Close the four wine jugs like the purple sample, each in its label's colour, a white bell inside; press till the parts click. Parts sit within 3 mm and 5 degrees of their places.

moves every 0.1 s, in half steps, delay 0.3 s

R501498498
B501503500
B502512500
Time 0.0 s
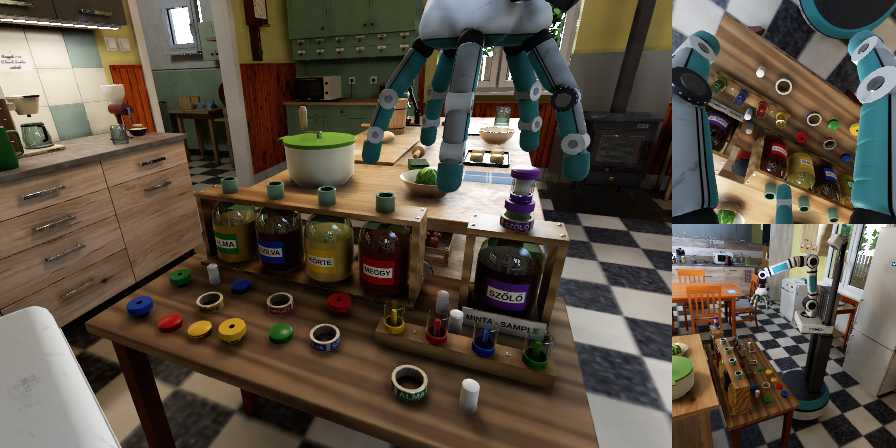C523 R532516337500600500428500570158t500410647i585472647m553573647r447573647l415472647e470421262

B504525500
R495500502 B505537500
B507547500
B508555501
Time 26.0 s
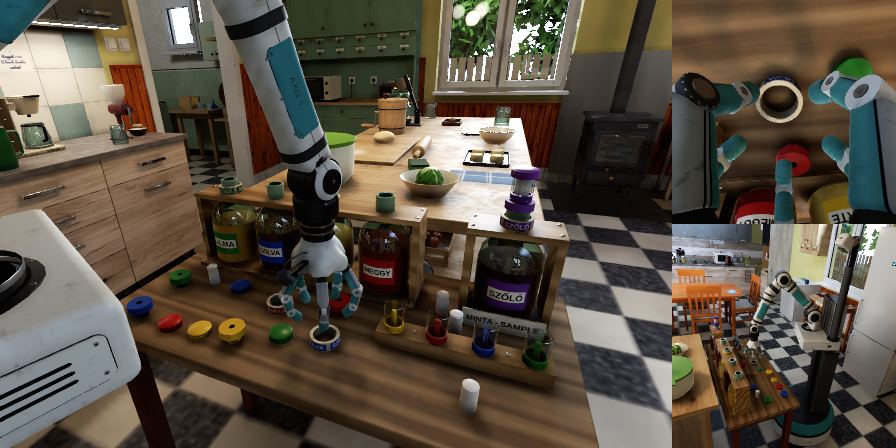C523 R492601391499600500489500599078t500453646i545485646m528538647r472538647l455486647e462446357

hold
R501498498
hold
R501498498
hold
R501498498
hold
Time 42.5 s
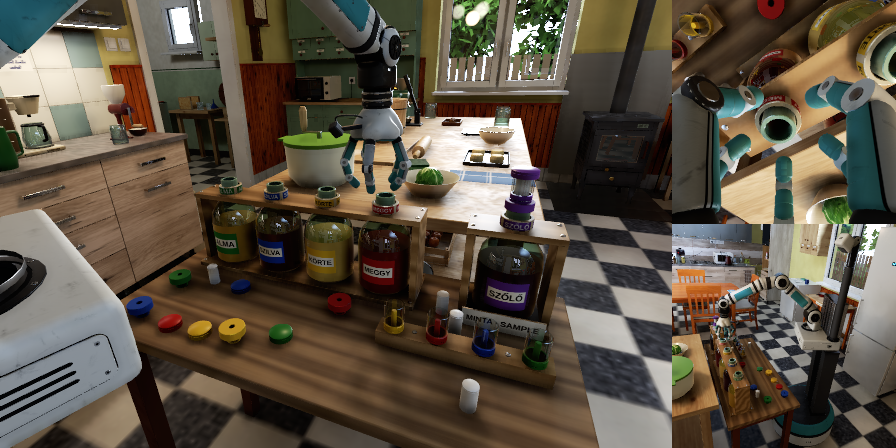C523 R519551435500600500535500594069t500458646i541487646m526534647r475534647l460487646e461448360

R389514493499480502500
R393522495500480500500
R394526498500478500500
R395532500501478503500
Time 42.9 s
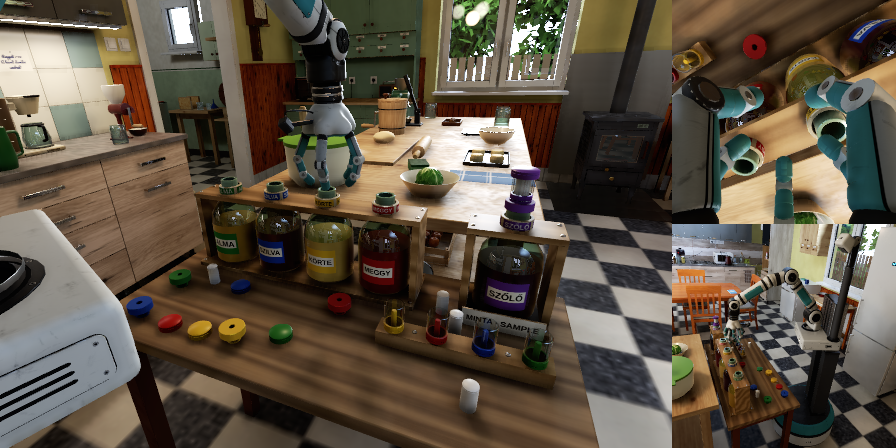C523 R495549433501600500525500597069t500458646i540487646m525535646r475534647l460487646e449438355

R398540504501480503500
R400544504499480502500
R401548507500480500500
R403552508502482501500
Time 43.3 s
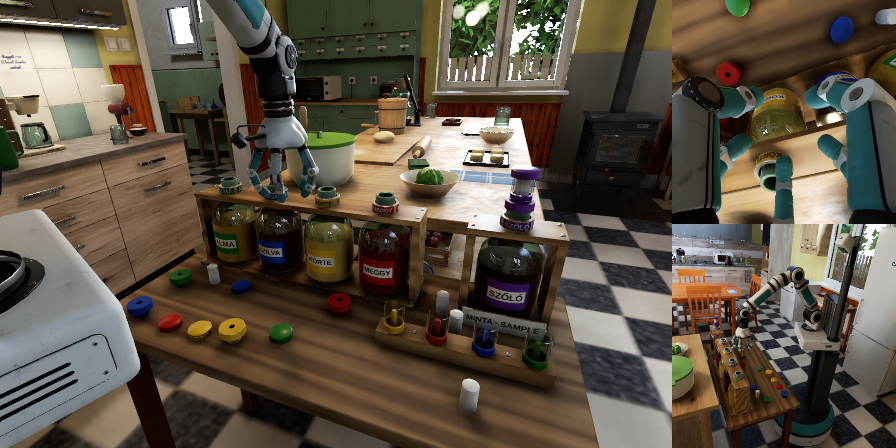C523 R471556433501600500509500600069t500458646i540487646m525535646r475534647l460487646e440435354

R405554509501482503500
R408556510499484502500
R409558513500486500500
R409560513502488501500
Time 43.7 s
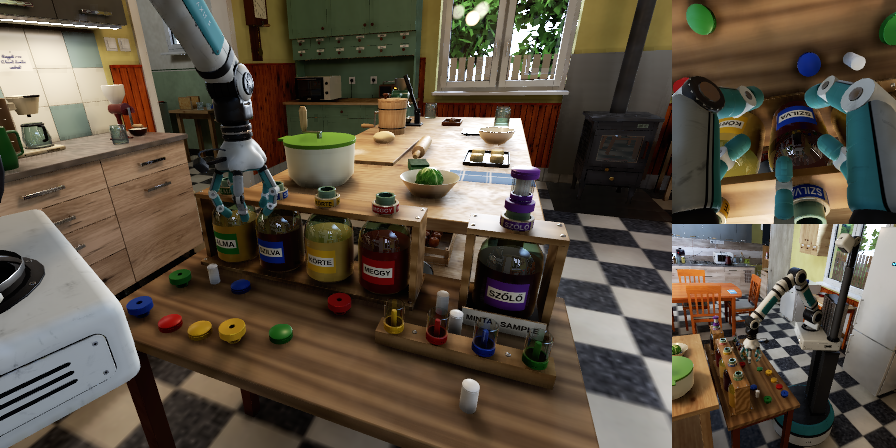C523 R449567435501600500494500600069t500458646i540487646m525535646r475534647l460487646e433437359

R409560513502490501500
R409560513502492501500
R411558514
R418552512501498503500
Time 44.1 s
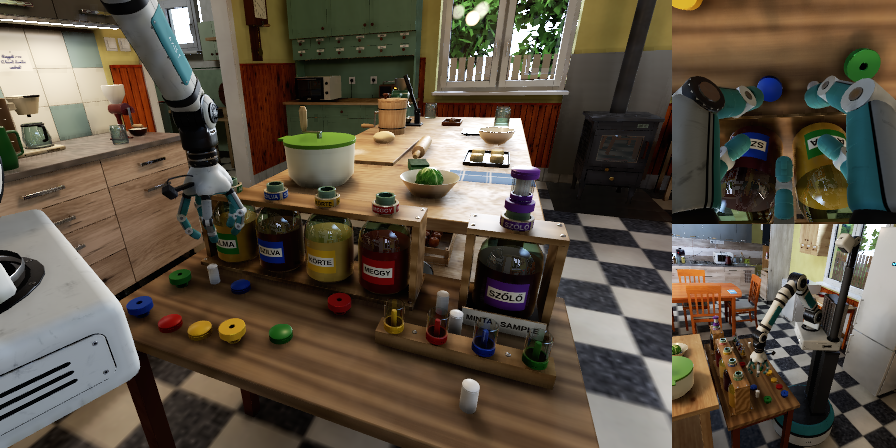C523 R429580438501600500483500599069t500458646i540487646m525535646r475534647l460487646e425443368

R428544510501498503500
R445532507
R462522503500500500500
R482510501
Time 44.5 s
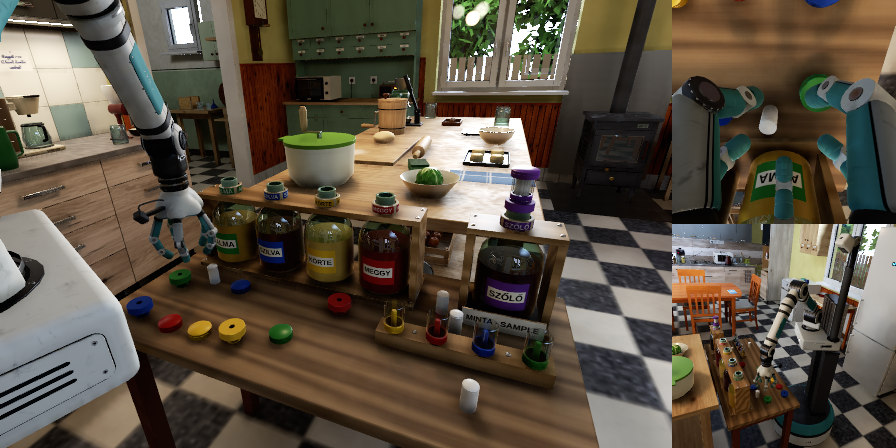C523 R410593442500600500479500598069t500458646i540487646m525535646r475534647l460487646e416452376

hold
hold
hold
R499520502t500501500i499500500m499499500r501498500l501500500
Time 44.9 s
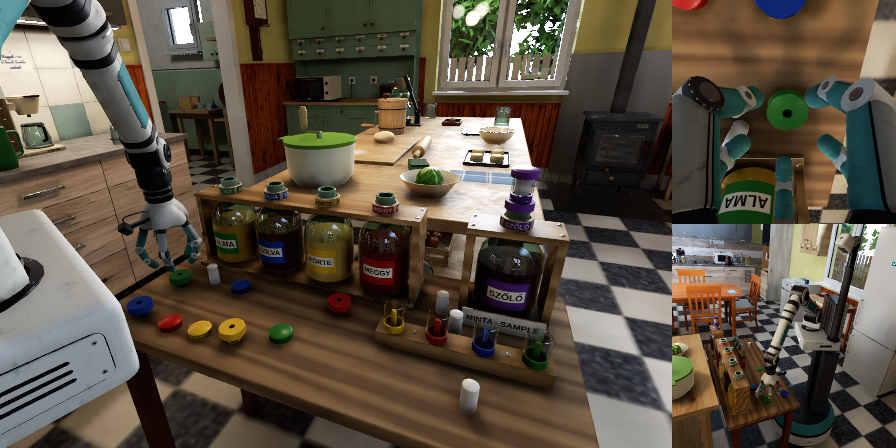C523 R401599443500600500479500598069t500458646i540487646m525535646r475534647l460487646e411457380

R499542508t500504500i496501500m498496500r503496500l504501500
R499552508r503496500
R500546504t500504500i496501500m498496500r503496500l504501500
R501532498t500504500i496501500m497496500r503496500l504501500
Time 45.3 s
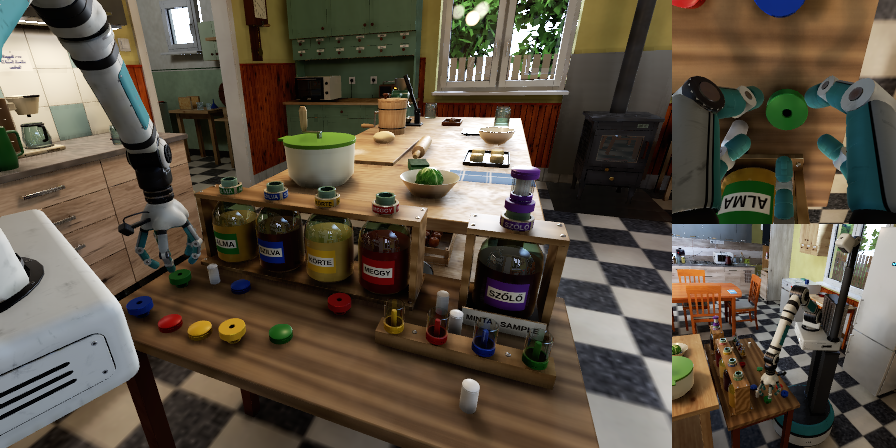C523 R401600444500600500479500598068t500458646i540487646m525535646r475534647l460487646e411458380

R500518496t500504500i496501500r503496500l504501500
R499506497t500504500i496501500m497496500r503496500l504502500
Rt500504500i496501500m497496500r503496500l504502500
R501498498t500504500i496501500r503496500l504502500
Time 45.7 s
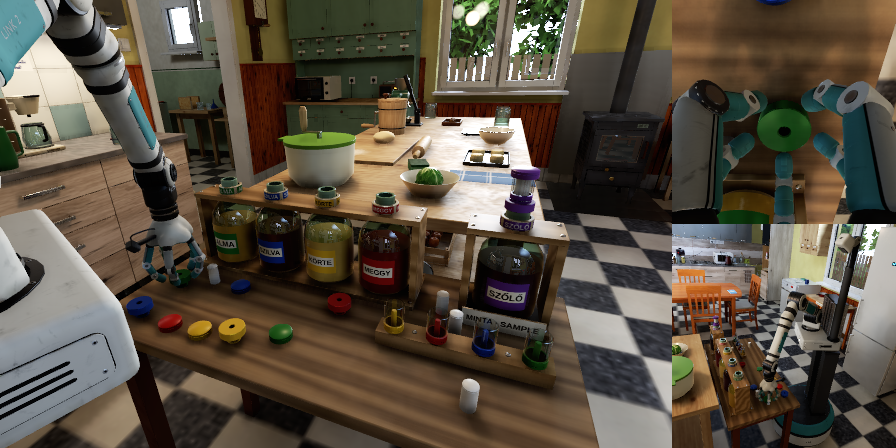C523 R401611445500600500479500598057t500463646i536488646m522530646r479529647l465488646e410465385

Rt500504500i496501500m497496500r503496500l504501500
Rt500499500i496502500m497496500r500500499l504501500
Ri501500500m500501500r500500499l504501500
R501494498t500511496i487505495m491488494r510487493l513504495
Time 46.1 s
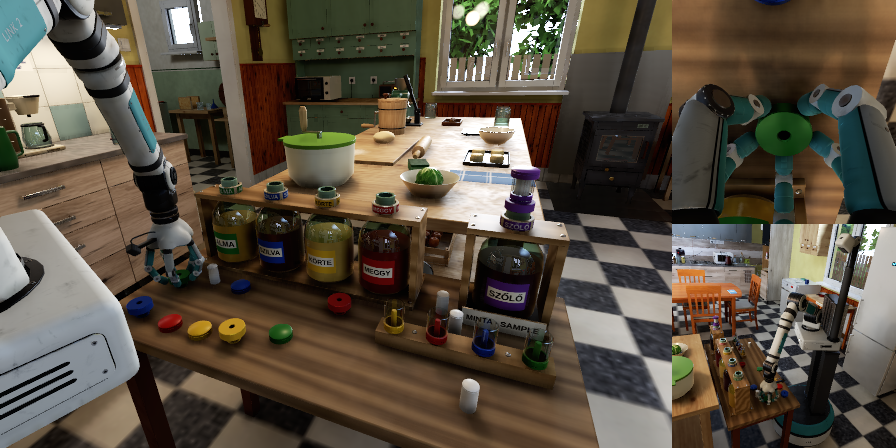C523 R401612445500600500479500598047t500468646i531489646m519526647r482525647l469490646e410466386

R500480500t500528486i466512478m478470477r523469477l534511478
R502458501t500539473i451516458m470459456r530458456l547516457
R505434504t500540470i450516453m469458451r531457451l548517452
R509416510i451515454m470458453r531458452l548516454
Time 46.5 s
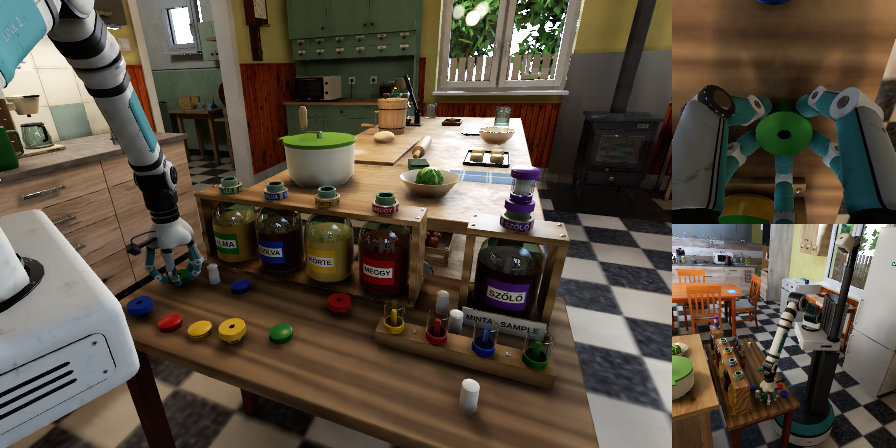C523 R401611445500600500479500598043t500469646i530490646m518524646r483523646l472491646e410466385

R513402516i451515455
R515394522t500538472
R517392525m471457453
R523392527
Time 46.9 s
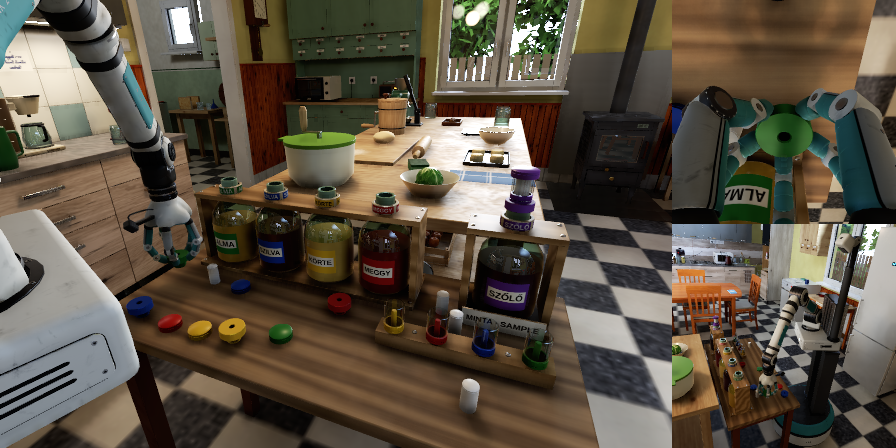C523 R402596447500600500479500598041t500471645i528492645m516524645r483522645l473491645e411458381

R528396532
R531398535
R535404539
R542408544
